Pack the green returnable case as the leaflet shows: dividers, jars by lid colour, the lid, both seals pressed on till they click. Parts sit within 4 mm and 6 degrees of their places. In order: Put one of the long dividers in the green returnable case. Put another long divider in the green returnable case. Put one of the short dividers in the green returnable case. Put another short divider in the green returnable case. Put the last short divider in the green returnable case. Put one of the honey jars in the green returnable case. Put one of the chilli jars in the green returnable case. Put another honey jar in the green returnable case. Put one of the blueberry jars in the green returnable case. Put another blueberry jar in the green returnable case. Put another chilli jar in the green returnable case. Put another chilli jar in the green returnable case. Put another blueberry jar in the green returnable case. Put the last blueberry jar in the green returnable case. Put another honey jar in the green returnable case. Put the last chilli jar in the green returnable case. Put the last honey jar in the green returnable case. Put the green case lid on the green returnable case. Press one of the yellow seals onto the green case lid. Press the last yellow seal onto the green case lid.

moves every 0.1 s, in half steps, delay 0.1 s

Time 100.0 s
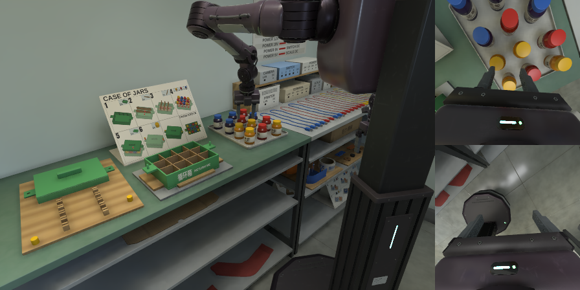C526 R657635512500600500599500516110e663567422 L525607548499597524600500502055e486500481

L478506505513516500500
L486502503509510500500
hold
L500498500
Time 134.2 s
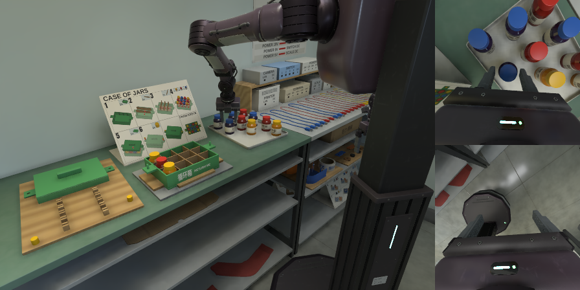C526 R657635512500600500599500516110e663567422 L508617566504594534599500490046e487513480

L503498496501500502461
hold
hold
L502498499
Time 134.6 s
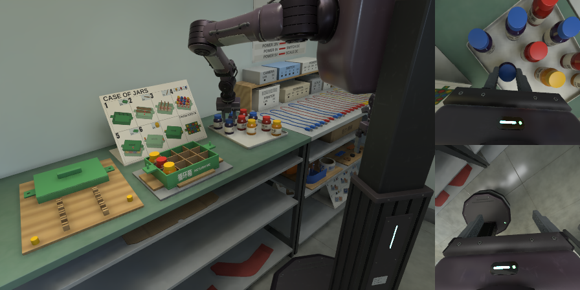C526 R657635512500600500599500516110e663567422 L508617566503594535599500490037e487513480

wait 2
L501478497e498486501
L500458491
L489450465
L475456430
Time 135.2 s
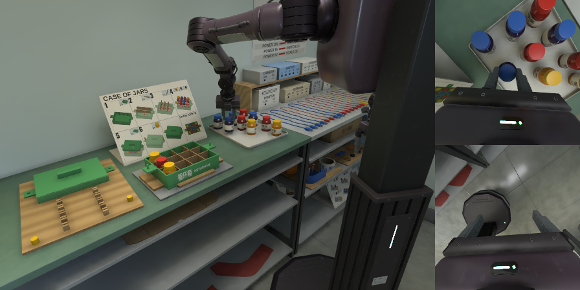C526 R657635512500600500599500516110e663567422 L508613566503594535599500490037e486510479

L465466410
L462474405
L456480408
L449480411
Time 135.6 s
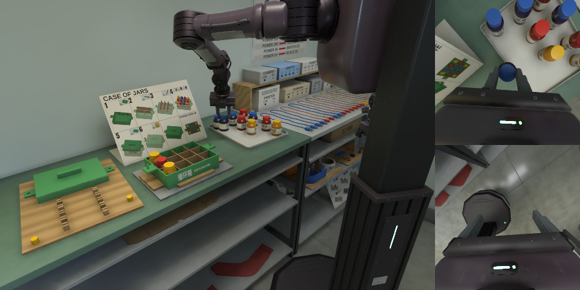C526 R657635512500600500599500516110e663567422 L500606548503594535599501490037e477506460

L446482413
L442482415
L439484417
L435484419
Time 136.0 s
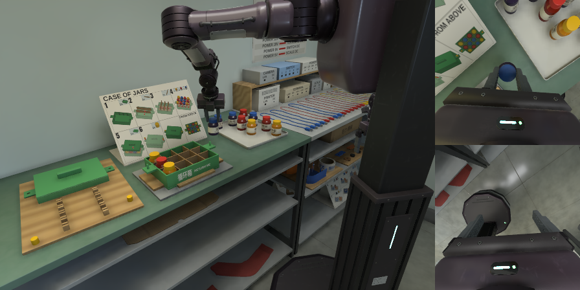C526 R657635512500600500599500516110e662567422 L487602529503594535599500490037e474503438

L435484419
L433486420e518498427
L432486421e519502433
L433486422e520500440
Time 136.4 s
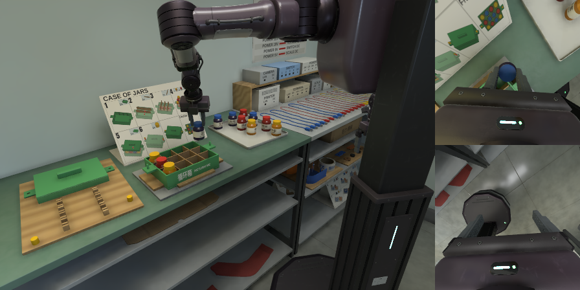C526 R657635512500600500599500516110e662567423 L472599511503594535599500489037e477502419

L432486421e521496446
L433486422e520496456
L435486428498500501500
L442488436
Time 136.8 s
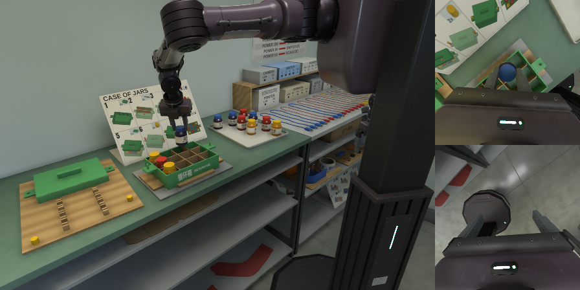C526 R657635512500600500599500516110e662567423 L456596494504594535599500489037e482501407

L458492454
L474492473
L491494487
hold
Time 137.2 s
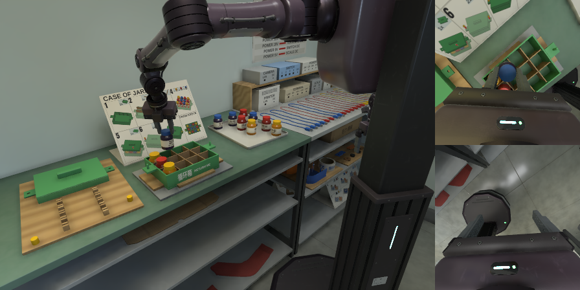C526 R657635512500600500599500516110e662567423 L446595483504594534599500489037e484500403

hold
hold
hold
L502510499
L500524500500498500500
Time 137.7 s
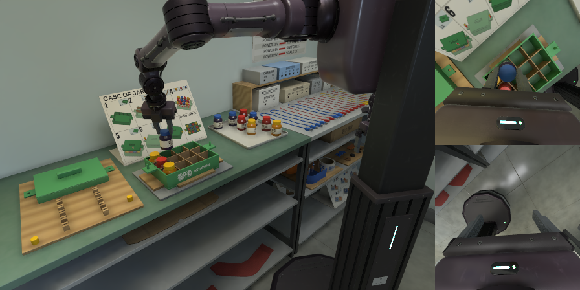C526 R657635512500600500599500516110e662567423 L446595483503594534599500489037e484499403

L502528499
L503528501
L502532499e493510513
L504538498e490512514
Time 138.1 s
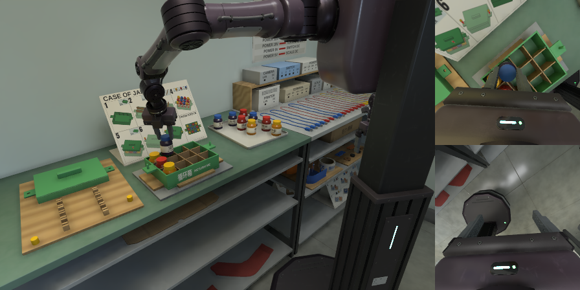C526 R657635512500600500599500516110e662567423 L446601483503594534600500490037e482500406

L504542498e492508520
L501542497
L502534499
L504520498
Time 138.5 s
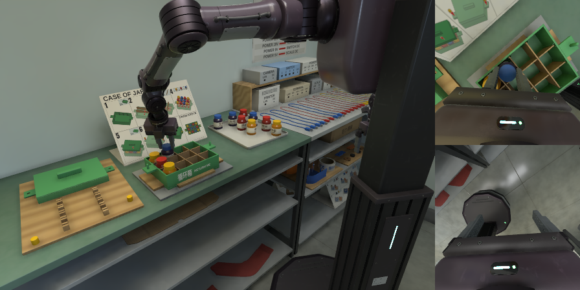C526 R657635512500600500599500516110e662567423 L446611483503594534600500490037e480502410

L503508496
hold
hold
hold
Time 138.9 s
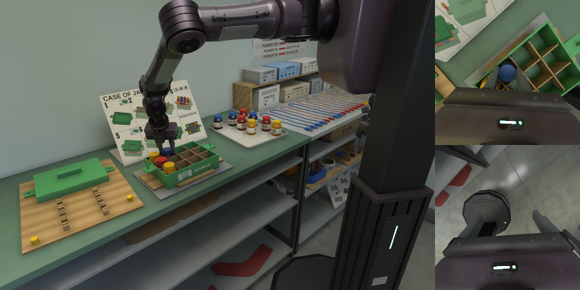C526 R657635512500600500599500516110e662567423 L446614483503594535600500490037e480502412

L504500498500500500512
hold
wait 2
L502498499
hold
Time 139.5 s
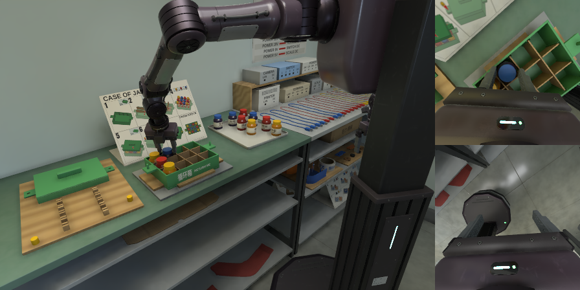C526 R657635512500600500599500516110e662567423 L446615483503594534600500490049e480502412

L502494499
L502480499
L502460499
L506440503
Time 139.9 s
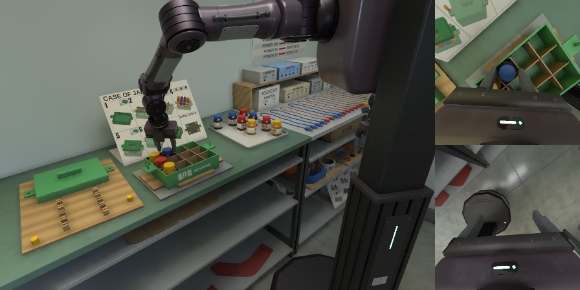C526 R657635512500600500599500516110e662567423 L445612483503594534600500490049e480502411

L513426511e513498473
L519426528e508502485
L528436546
L541456566
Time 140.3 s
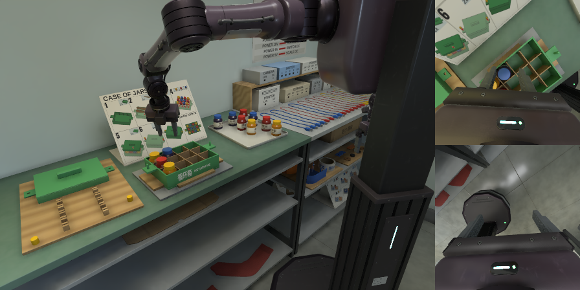C526 R657635512500600500599500516110e662567423 L449597488503594535600500490049e483501406

L549474581
L552492586
L552504586
L553510585
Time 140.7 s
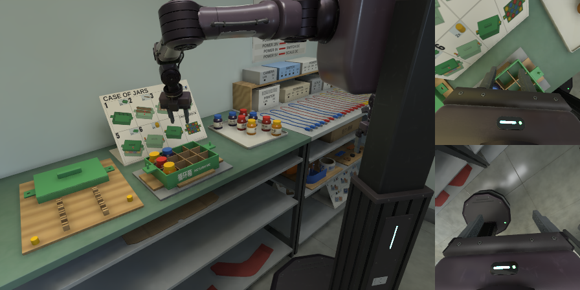C526 R657635512500600500599500516110e662567423 L459593506503594534600500490049e479501414

L553510585
L552510586
L550512587
L548514588
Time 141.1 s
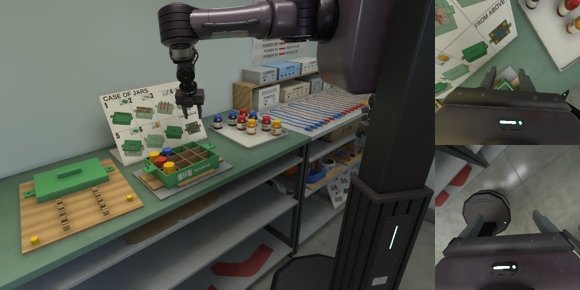C526 R657635512500600500599500516110e663567423 L470596526503594534600500490049e475502430

L546514589500500500506e500506595
L542512589e507502596
L540514590
L540516590
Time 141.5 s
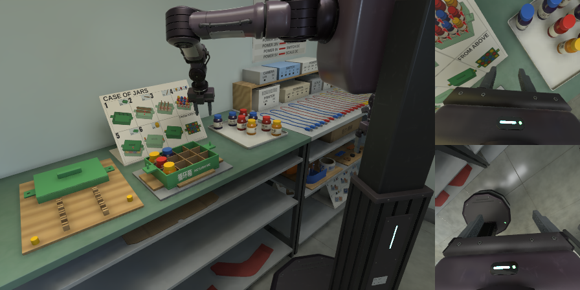C526 R657635512500600500599500516110e663567423 L480599546504594534600500490049e475504451

L540516590
L538516591
L535518590
L532518587
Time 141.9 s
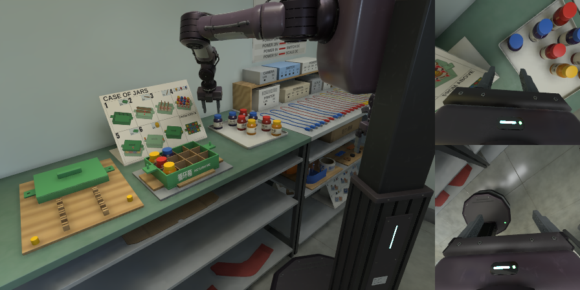C526 R657635512500600500599500516110e663567422 L488604567504594534600500490055e481507472

L527516578
L521510557
L513506534
L505502513
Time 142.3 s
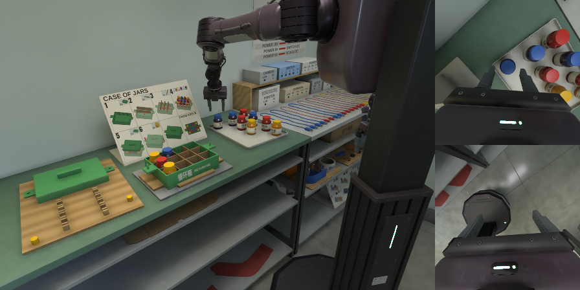C526 R657635512500600500599500516110e663567422 L493608583504594534600500490055e493511489

hold
hold
hold
L502512499
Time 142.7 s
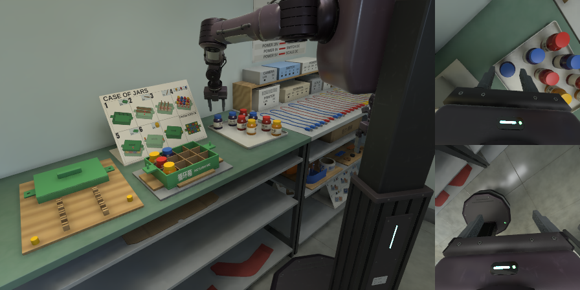C526 R657635512500600500599500516110e663567422 L493608584503594534600500490055e495512491

L504528498
L504536498501502502500
L504536498503502501460
L504524498502500499460
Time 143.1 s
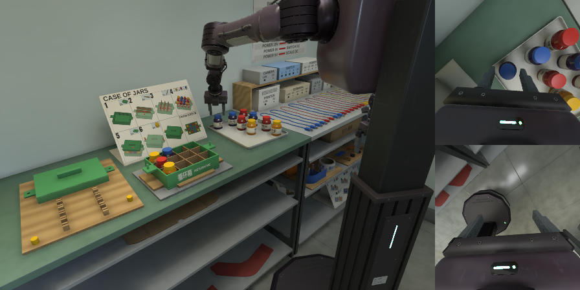C526 R657635512500600500599500516110e663567422 L493615584503594534599500490055e497515492

L501510497500500500460
hold
L503498496500500500460
hold
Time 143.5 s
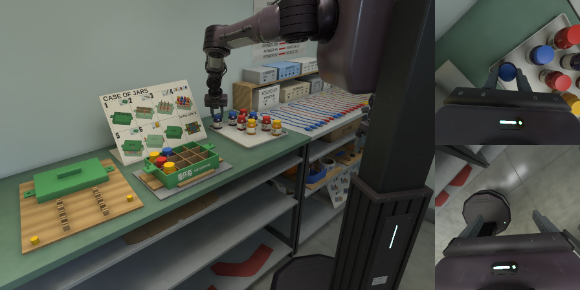C526 R657635512500600500599500516110e663567422 L493617584504594535599500489037e498517493

hold
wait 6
L503476496
L503456489
L501448459
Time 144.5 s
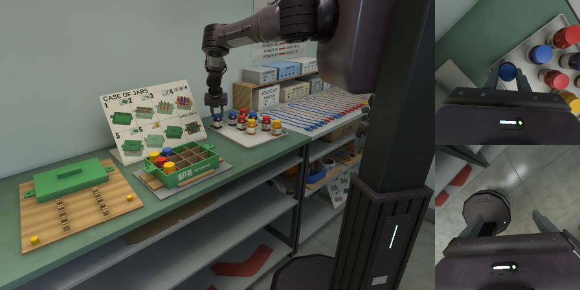C526 R657635512500600500599500516110e663567422 L494614584504594535599500490037e497516492

L500454421
L494460402e437466413
L491470396e448472412
L484478396e456480408
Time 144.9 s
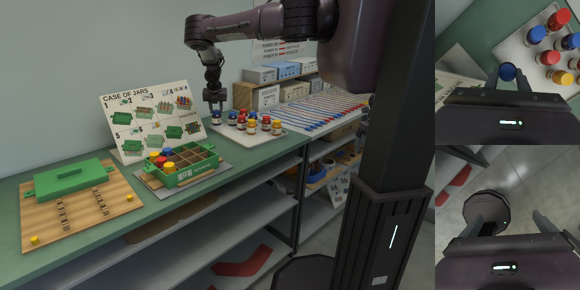C526 R657635512500600500599500516110e663567422 L492605566503594535599500490037e484509477

L478482397
L471484398
L467486398
L463486398
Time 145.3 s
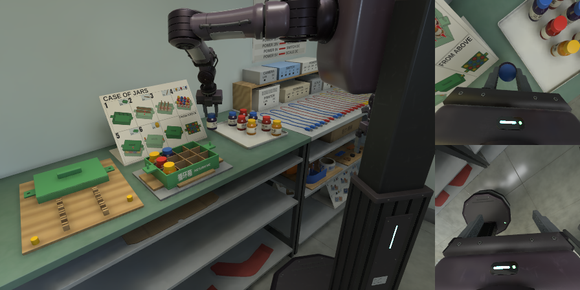C526 R657635512500600500599500516110e662567422 L486602544504594535599500490037e476505455

L461486399
L462486400
L462488400
L460490401
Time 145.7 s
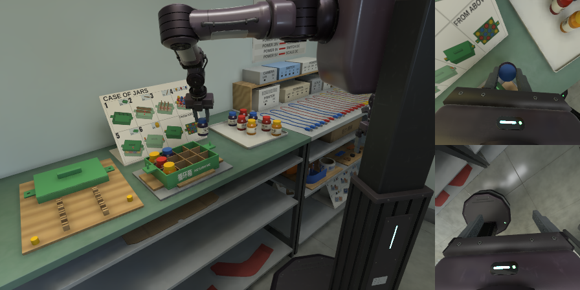C526 R657635512500600500599500516110e662567422 L477600521504594535599500490037e475503432

L457490401e523494414
L457488401e528494415
L457488401e534494422
L457490401
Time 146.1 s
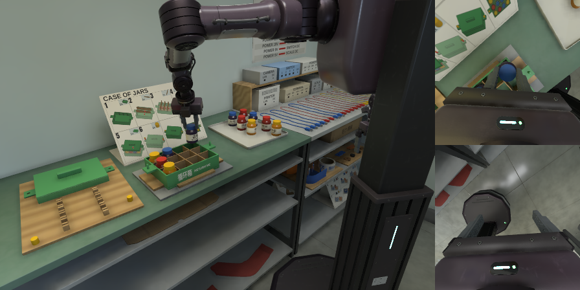C526 R657635512500600500599500516110e662567423 L467598499504594535599500489037e480501411

L458490402
L460490410
L466490421e528490463
L475492443
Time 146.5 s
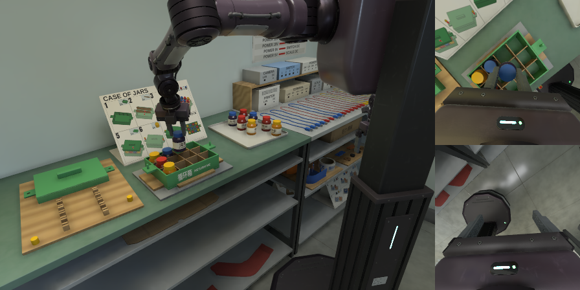C526 R657635512500600500599500516110e662568423 L457596479504594535599500489037e488497397

L487494466501500502500
L496496484
hold
hold
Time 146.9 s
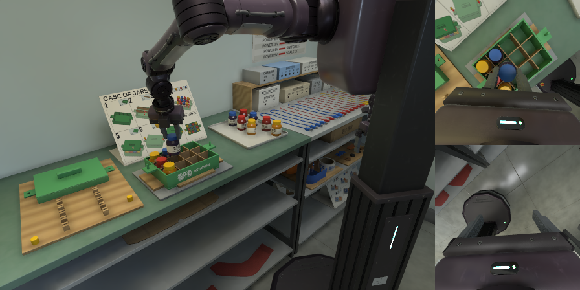C526 R657635512500600500599500516110e662568423 L454595472503594535599500489037e491496393

hold
hold
L503498501
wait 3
L502510499
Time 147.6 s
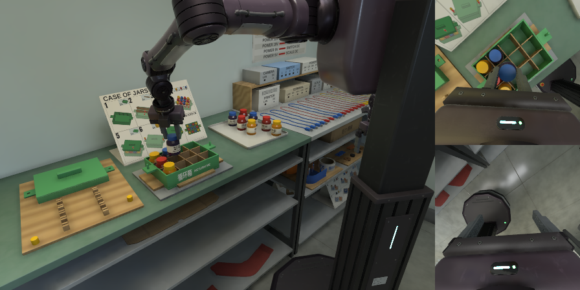C526 R657635512500600500599500516110e662568423 L454595473503594535599500489037e491496393

L503522501497500499500
L503528501
L502528499
L503534496
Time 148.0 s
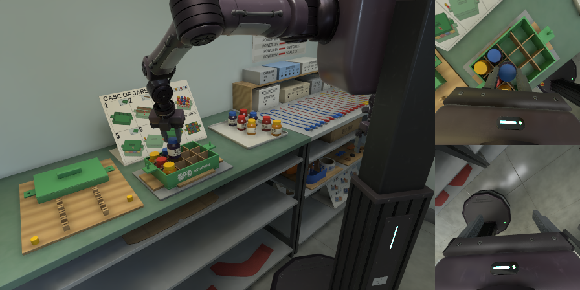C526 R657635512500600500599500516110e662568423 L454600473504594534599500489037e489497396

L503538496e489512510
L502540499e489516513
L502540499
L503532496
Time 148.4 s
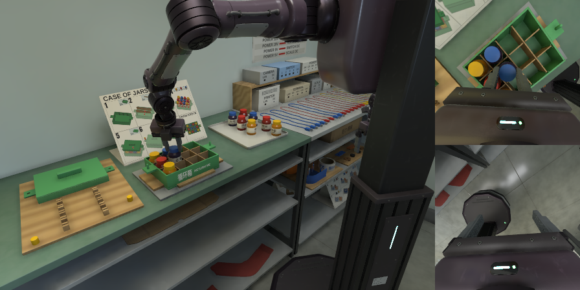C526 R657635512500600500599500516110e662567423 L454609473504594534599500489037e486499399

L502518499
L504508498
L504500498
hold
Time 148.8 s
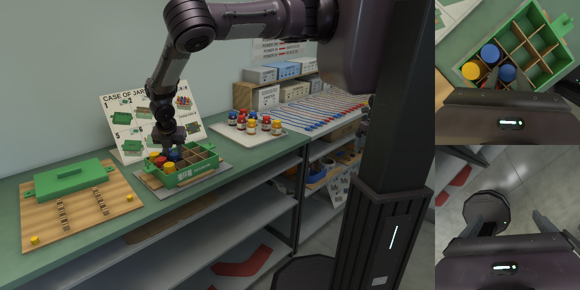C526 R657635512500600500599500516110e662568423 L454614473504594534599500489037e485500401

hold
L502500499500500500512
hold
hold
hold
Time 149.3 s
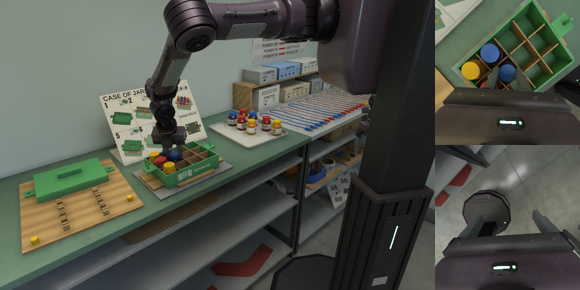C526 R657635512500600500599500516110e662568423 L454615473504594534599500490039e485500401

L502498499
hold
L503494496
L501478497
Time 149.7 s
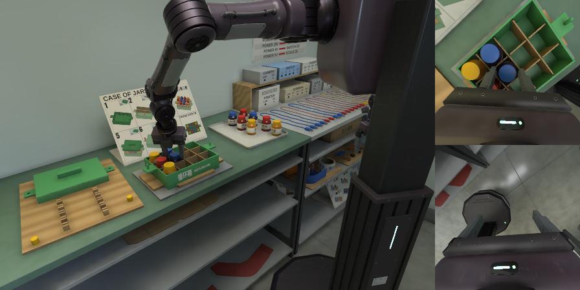C526 R657635512500600500599500516110e662568423 L454615473504594534599500489049e485500402

L503458501
L507436505e517490471
L510420511500500500506e519492472
L519420524
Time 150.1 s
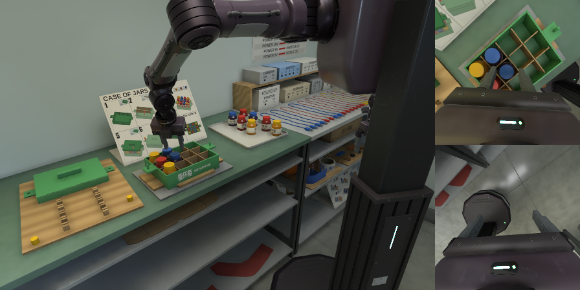C526 R657635512500600500599500516110e662567423 L455604474503594534599500490049e487499398

L530430541
L543446561
L552466579
L559488587e469514543
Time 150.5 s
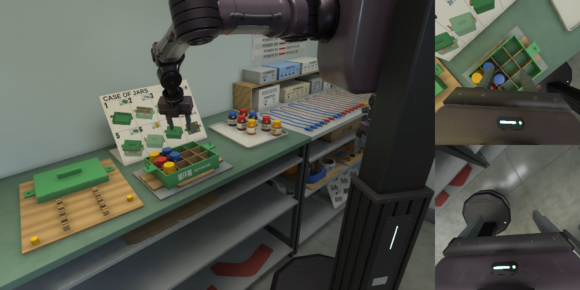C526 R657635512500600500599500516110e662567423 L462590485504594534599500490055e488497396

L561504590e464518561
L560512588e462516570
L561516588
L561518588
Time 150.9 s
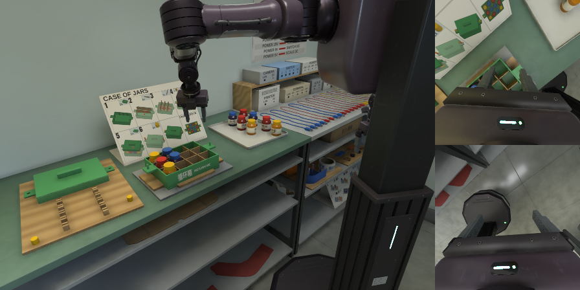C526 R657635512500600500599500516110e663567423 L475591505504594534599500490055e481500409

L562520585
L560516586
L560516586
L559518587
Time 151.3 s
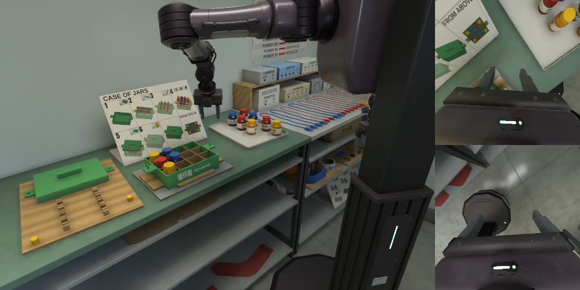C526 R657635512500600500599500516110e663567423 L489596525504594534599500489055e475502430

L560518586
L561516588
L561516588e519508605
L560518586e529512604
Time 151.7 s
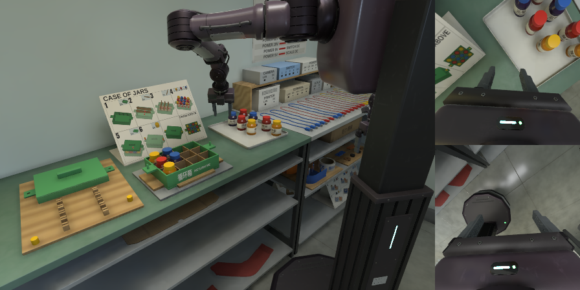C526 R657635512500600500599500516110e663567423 L502601545504594534599500490055e475506453

L559516587e535514597
L561520583
L558516585
L553514576
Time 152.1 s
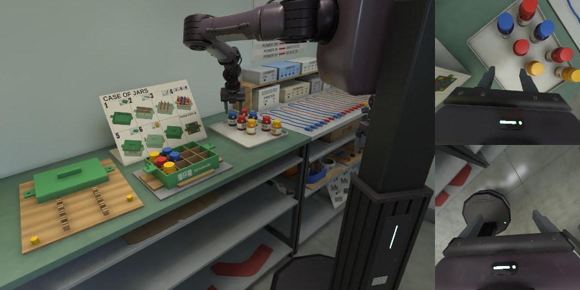C526 R657635512500600500599500516110e663568422 L515605564504594534599500489055e483509476

L547512564
L532506540
L517502520
L505500506
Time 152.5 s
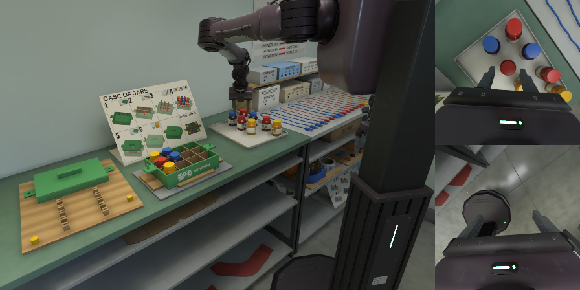C526 R657635512500600500599500516110e663568422 L524608577504594533599500489055e494512490

hold
hold
L502498499
L502500499
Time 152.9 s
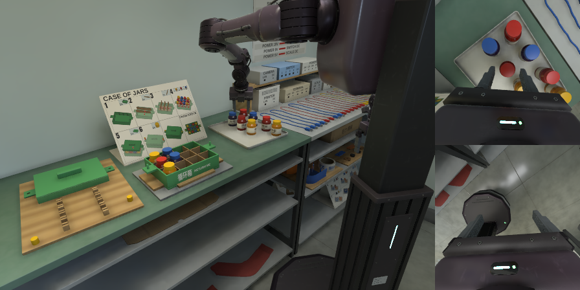C526 R657635512500600500599500516110e663568422 L524608577504594534599500489055e494512491

L502512499
L502528499
L502536499
L502534499503498501460
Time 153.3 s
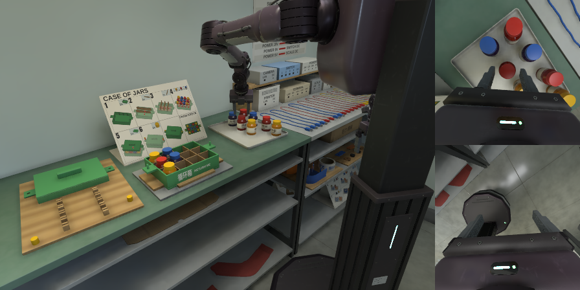C526 R657635512500600500599500516110e663568422 L524613578504594534599500489055e495514491

L502522499503500501460
L501510497500500500460
hold
L502498499500500500460
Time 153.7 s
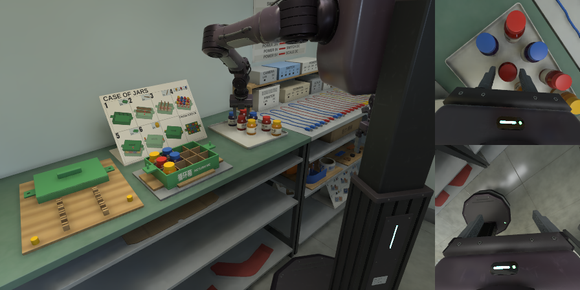C526 R657635512500600500599500516110e663568422 L524617578503594534600500490045e497517492

L502498499500500500462
hold
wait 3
L501478497
L499456494
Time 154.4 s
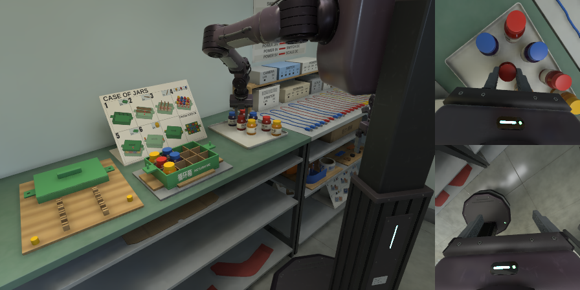C526 R657635512500600500599500516110e663568422 L524617578503594534600500490037e497517492

L489440474
L479440446
L468450422
L461464408
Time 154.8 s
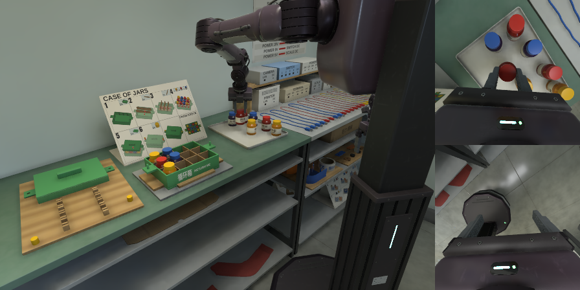C526 R657635512500600500599500516110e663568422 L521606572503594534600500490037e490511485

L458476402
L456480403
L455484401e465478403
L454484402
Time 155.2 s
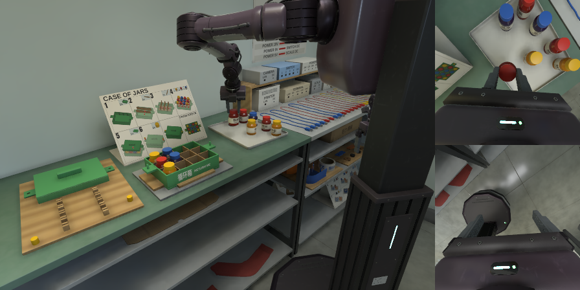C526 R657635512500600500599500516110e662568422 L512600551503594535600500490037e478507465

L454486402
L452488403
L452488403
L453488405
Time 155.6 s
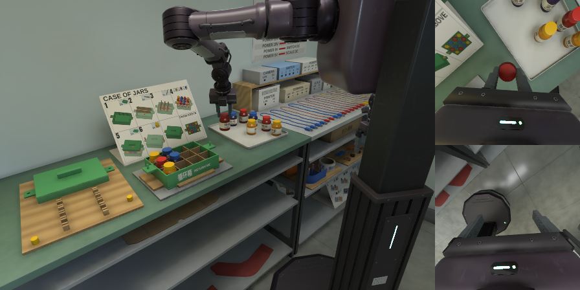C526 R657635512500600500599500516110e662567422 L500598529503594534600500490037e474504441

L451488406
L450488404
L450490404
L452490403e541488409
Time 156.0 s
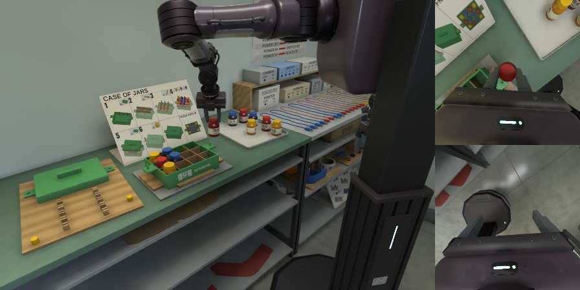C526 R657635512500600500599500516110e662567423 L489595508504594534600500490037e478500416

L450490404e546488415
L451490406e548482423
L450490404e549480434
L451490406e547480444
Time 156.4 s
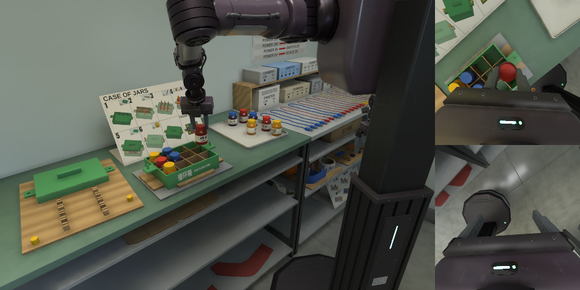C526 R657635512500600500599500516110e662567423 L477594487504594534599500490037e488497397

L451492406e544478455
L455496413e539482462
L467508436
L481516460
